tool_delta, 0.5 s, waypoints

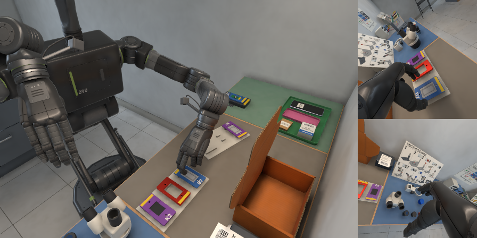R -252 335 362, 0 100 0, 51 0 -86, 96, tips 15 -12 123, 21 106 124, 4 106 125, -13 107 122, -28 104 102. L 29 578 508, 0 100 0, 61 -1 79, 62, tips 15 -9 124, 24 -86 125, 6 -86 125, -10 -40 66, -22 -40 59. Base. Camera 1438, -1 61 79, 100 2 0

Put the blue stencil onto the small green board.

R501499500 L499495559500500504499t500500500i500501500m500500500l501500499 B500500500
